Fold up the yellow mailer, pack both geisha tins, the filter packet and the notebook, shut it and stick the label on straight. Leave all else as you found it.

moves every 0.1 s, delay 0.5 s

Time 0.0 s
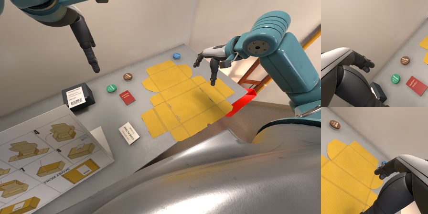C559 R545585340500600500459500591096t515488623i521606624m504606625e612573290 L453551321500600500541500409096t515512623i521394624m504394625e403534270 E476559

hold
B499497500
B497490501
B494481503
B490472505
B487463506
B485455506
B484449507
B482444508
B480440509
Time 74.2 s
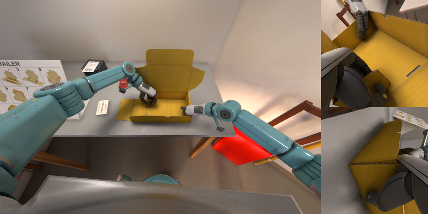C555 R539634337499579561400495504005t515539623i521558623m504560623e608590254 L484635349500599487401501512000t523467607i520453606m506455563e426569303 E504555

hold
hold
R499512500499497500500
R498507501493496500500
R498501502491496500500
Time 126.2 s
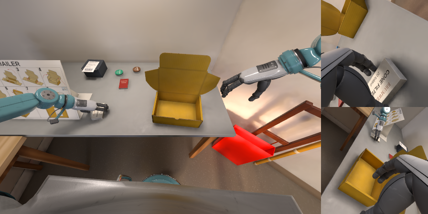C555 R570581317500600500403500525079t515500624i521594626m504594625e624561257 L411636337496594534401500487080t515501624i522406625m504406625e370554262 E504555

Lt500488500i500513500m500512500
Lt500489500i500513500m500512500
Lt500490500i500512500m500512500
Lt500498500i500501500m500499500
Lt501491499i500503499m500499499
Lt501484498i500506499m500501499
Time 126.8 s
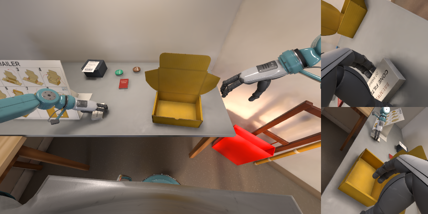C555 R570581317500600500403500525079t515500624i521594626m504594625e624561257 L411636337496594534401500487058t515491624i521417625m504417625e370554262 E504555

Lt501483498i500508499m500504499
Lt501483498i500511499m500507499
Li500512499
L500500500m500507499
L500496500
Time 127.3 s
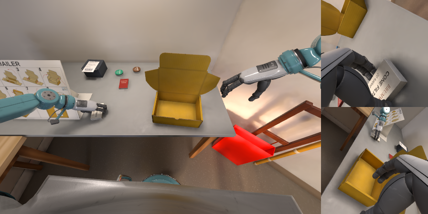C555 R570581317500600500403500525079t515500624i521594626m504594625e624561257 L411636337496594534401500487054t515489624i521420625m504419625e370554262 E504555

L500490500
L500482500
L500476500
L500471501
L500470501
L500481500
hold
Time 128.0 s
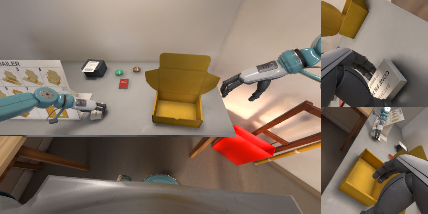C555 R570581317500600500403500525079t515500624i521594626m504594625e624561257 L411632337496594534401500487053t515488624i521420625m504420625e369552261 E504555

hold
hold
L504479500500501500500
L510461500500503500500
L526465500500504500500
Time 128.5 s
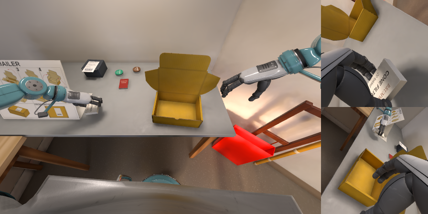C555 R570581317500600500403500525079t515500624i521594626m504594625e624561257 L411622337496594534401500487053t515488624i521420625m504420625e368548258 E504555

L542482500500505500500e505498515
L551493501500505500500
L553497501500504500500
L553500500500504500500
L553500500500504500500
L553500500500504499500
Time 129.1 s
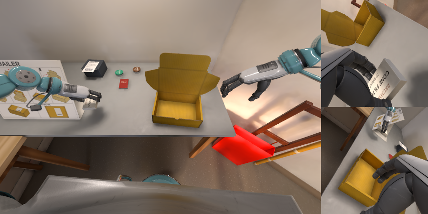C555 R570581317500600500403500525079t515500624i521594626m504594625e624561257 L419610337497594534400500491053t515488624i521420625m504420625e368546260 E504555

L553499499500504499500e521506531
L552499499500504500500e524504532
L552499500500504500500
L553500500500504500500
R500500500 L553500500501504499500
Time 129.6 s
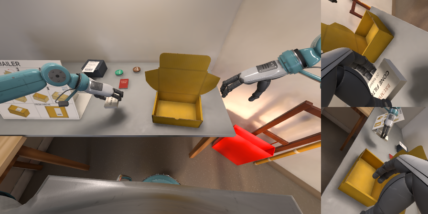C555 R570581317500600500403500525079t515500624i521594626m504594625e624561257 L447609337499594534400500499053t515488624i521420625m504420625e376550275 E504555

L553500500501503499500
L552500500500503500500e538504527
L552499500500504500500e541502525
L551500500500504500500e542502522
L547508499500504500500
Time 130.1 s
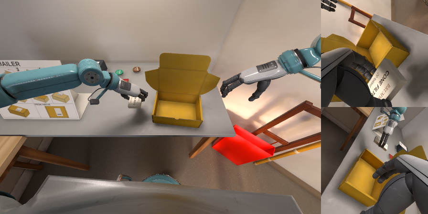C555 R570581317500600500403500525079t515500624i521594626m504594625e624561257 L475609337502594534400500506053t515488624i521420625m504420625e391553291 E504555

L539517500501503499500
L524528500501502499500t500483498
L509536500
L501539500
L499538500
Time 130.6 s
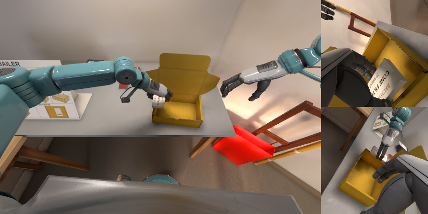C555 R570581317500600500403500525079t515500624i521594626m504594625e624561257 L503609337504594533401500513053t515488624i521420625m504420625e413556304 E504555

L499529499
L499519499
L500513500
L500512500t500488499i499509499m500505499
L500507500t500496500i500503500m500502500
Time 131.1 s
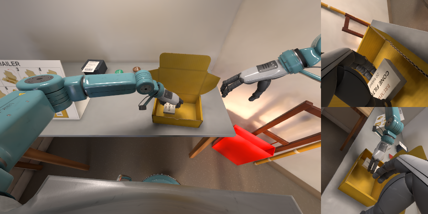C555 R570581317500600500403500525079t515500624i521594626m504594625e624561257 L512626337505594534401500515053t515488624i521420625m504420625e420566303 E504555

Lt500501500i500499500m500499500
Lt500501500i500498500m500498500
Lt500501500i500498500m500498500
Lt500502500i500498500m500497500
Lt500505500i500494500m500494500
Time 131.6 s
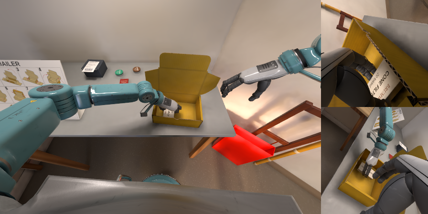C555 R570581317500600500403500525079t515500624i521594626m504594625e624561257 L512635336505594534401500515053t515488624i521420625m504420625e422570301 E504555

Lt500505500i500493500m500494500
Li500495500
Lm500498500
L500498501
L500489500
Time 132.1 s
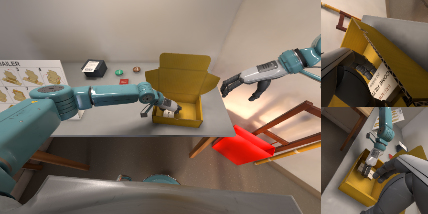C555 R570581317500600500403500525079t515500624i521594626m504594625e624561257 L512635336505594534401500515060t515492624i521417625m504416625e422570301 E504555

L500477500t501500500
L500462500e494478507
L498453500
L491452502499499500500
L480458504497498500500
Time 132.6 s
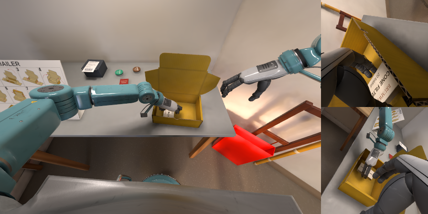C555 R570581317500600500403500525079t515500624i521594626m504594625e624561257 L512634337505594534401500515069t515496624i521412625m504412625e421569302 E504555

L466472507496498500500
L454486510495498501500
L448493511495497501500
L448494512495497500500
L448494511494497500500e471492484
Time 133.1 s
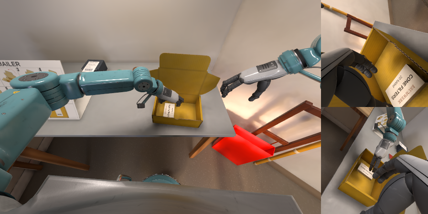C555 R570581317500600500403500525079t515500624i521594626m504594625e624561257 L509613337505594533401500514069t515495624i521412625m504412625e414557304 E504555

L448494511494497500500
L448494511495497501500
L448495511495496501500
L449494512494496501500
L449494512494497500500
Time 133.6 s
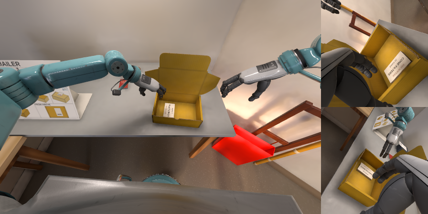C555 R570581317500600500403500525079t515500624i521594626m504594625e624561257 L481606343503597524400501509069t515495624i521412625m504412625e397553296 E504555

L448494511495497500500e488493490
L451495510496497501500
L470496507497498501500
L490499502
hold
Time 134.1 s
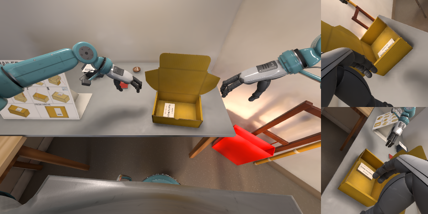C555 R570581317500600500403500525079t515500624i521594626m504594625e624561257 L456603348502599516400501503069t515495624i521412625m504412625e387551288 E504555

L500500500
hold
B507496500
B518488500
B530479500
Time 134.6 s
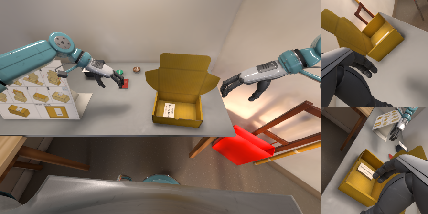C555 R570581317500600500403500525079t515500624i521594626m504594625e624561257 L440601351501599510400501500069t515495624i521412625m504412625e384549286 E504555

B539473500
B545469500
B548468500
B547469500
B541472499
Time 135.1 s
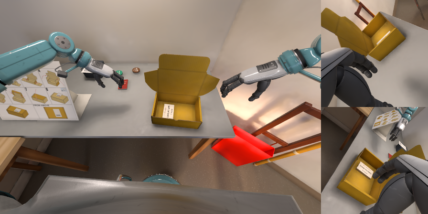C555 R570581317500600500403500525079t515500624i521594626m504594625e627561260 L440601351501599511400501500069t515495624i521412625m504412625e387549289 E504555

B533478499
B522485500
B510494500
hold
hold
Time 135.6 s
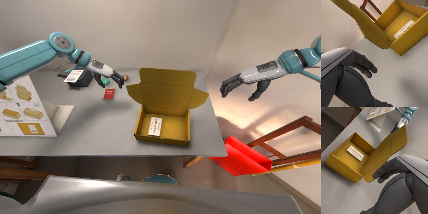C555 R570581317500600500403500525079t515500624i521594626m504594625e626561258 L440601351501599510400501500069t515495624i521412625m504412625e386549288 E504555

hold
hold
hold
hold
hold
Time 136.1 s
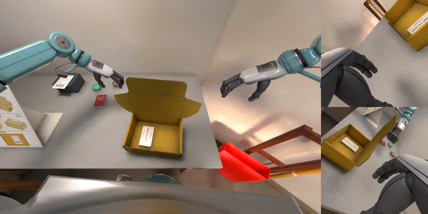C555 R570581317500600500403500525079t515500624i521594626m504594625e624561257 L440601351501599510400501500069t515495624i521412625m504412625e384549286 E504555

R500505501e499508502 L501505500e502516500
R500513501e497520503 L501513501e504538500
R500521501499500500500e498528504 L500522501499500500500e505550500
R500523500e499529504 L499523501e505551501
R500519500e500527504 L500519500e505547501
R500511499e500519503 L500511499e506536500
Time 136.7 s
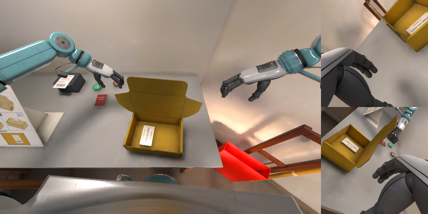C555 R570581317500600500403500525079t515500624i521594626m504594625e624562257 L440601351501599511400501500069t515495624i521412625m504412625e385552286 E504555

R500503499501500500500e499509501 L500503499501500500500e506521500
Le504508499
hold
hold
hold
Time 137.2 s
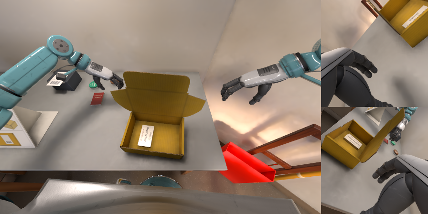C555 R570581313500600499403500525079t515500624i521594626m504594625e623565255 L440601347501600510400501500069t515495624i521412625m504412625e387566282 E504555

R488505518503500499500m500501500 L482500504498499500500t500504500i500495500m500495500
R475510537507501498500 L463500508496498500500t500505500i500494500m500494500
R469513546509502497500i500501500 L454502511496497500500
R470513546510502497500 L455502510496497501500
R471512545510501497500 L456502509496497501500
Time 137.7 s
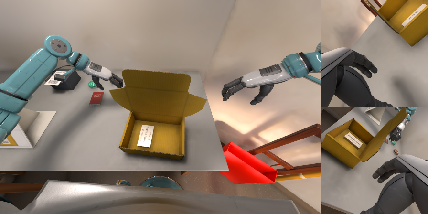C555 R570581313500600500403500525079t515500624i521594626m504594625e623565255 L440601347501599510400501500069t515495624i521412625m504412625e388568282 E504555

R471512545510501497500 L459507509496497501500
R470513546510502497500 L470521507497498501500
R470513546511502497500 L482531504498499501500
R470513546511502497500 L493523502
R470512546511501497500
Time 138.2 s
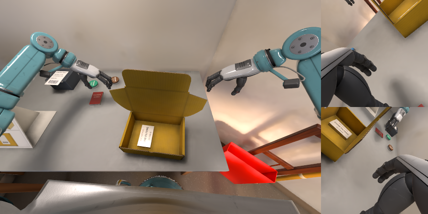C555 R555587336504599514404500527080t515500624i521594626m504594625e610571271 L418602351501600503400501495079t515500624i521406625m504406625e387563283 E504555

R471512545510501497500 L500500500
R471513545510502498500
R471514545510502498500
R472517544510501497500
R478528534508501497500
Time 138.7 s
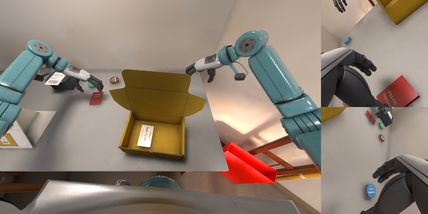C555 R541593358510595529404501529080t515500624i521594626m504594625e592572284 L409611353500600500400500493079t515500624i521406625m504406625e390564286 E504555

R486537522506501499500
R494528510 L500500500
R499511503502500500500
R500501501
hold
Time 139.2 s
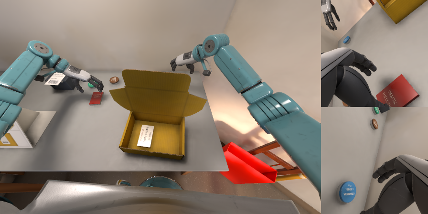C555 R527601382515589543405501531080t515500624i521594626m504594625e572569293 L409611353500600500400500493079t515500624i521406625m504406625e390564286 E504555

hold
R502516502 L498516500
R503530503 L496530500
R502531503 L497531501
R501522501 L498522501
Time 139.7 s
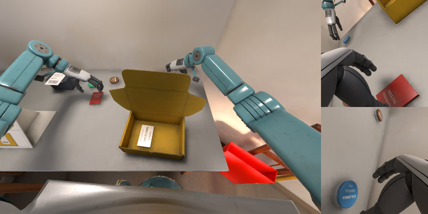C555 R524610386516587547405500532080t515500624i521594626m504594625e568570293 L409611353500600500400500493079t515500624i521406625m504406625e390564286 E504555

R500517500 L500517500
R500515500 L500515499
R500510500 L500510500
L500504500
hold
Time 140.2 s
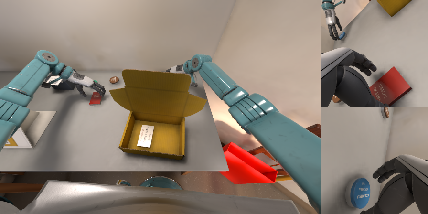C555 R525621387516587547405500532080t515500624i521594626m504594625e565573292 L408622354500600500400500493079t515500624i521406625m504406625e393567287 E504555

Rt500503500i500498500m500497500 Lt500497500i500502500m500503500
Rt500508500i500492500m500492500 Lt500492500i500508500m500508500
Rt500512500i500489500m500488500 Lt500488500i500512500m500512500
Rt500512500i500489500m500488500 Lt500488500i500512500m500512500
Rt500511500i500489500m500488500 Lt500489500i500512500m500512500
Rt500510500i500489500m500488500 Lt500490500i500512500m500512500
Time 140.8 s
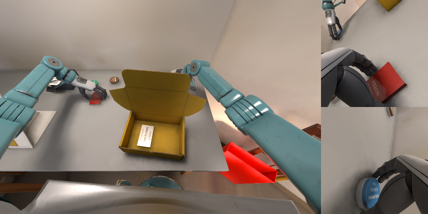C555 R525626387516587547405500532080t515500624i521594626m504594625e563573292 L408627353500600500400500493079t515500624i521406625m504406625e395569287 E504555

Rt500498500i500496500m500498500 Lt500501500i500501500m500499500
Rt500505499m500500499 Lt500494499i499502499m500499499
Rt501513498i500496499m500499498 Lt500486499i499505499m500500499
Rt501518498i500493499m500497499 Lt501482498i499509499m500504499
Rt501515498m500496499 Lt501485498
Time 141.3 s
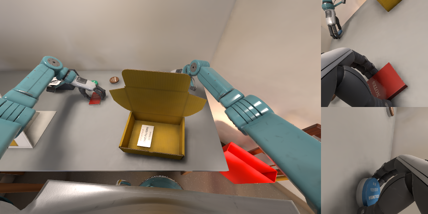C555 R525626387516587547405500532053t515512625i521581626m504580626e563573292 L408626353500600500400500493055t515489625i521419626m504419625e395569287 E504555

Rt501516498i500489498m500492499 Lt501484498i500512499m500507499
Ri500488498 L500500501
R500496500 L500496501
R500490500i499489499 L500490500
R500482500 L500482500
